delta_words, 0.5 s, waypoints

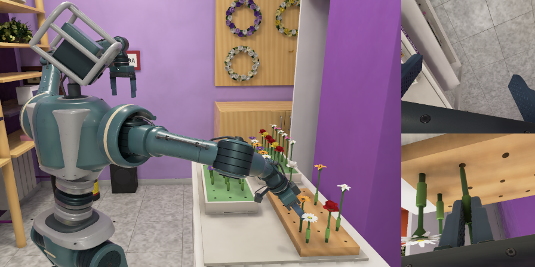R 339 529 892, 62 79 1, -4 1 100, 10. L -338 174 1300, 0 100 0, -83 0 55, 110. Base. Camera 639, 0 26 96, 100 0 0

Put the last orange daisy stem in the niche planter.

R left 60 up 40 away 45 tipright 1 close 10 L right 0 tipaway 0 B500500500
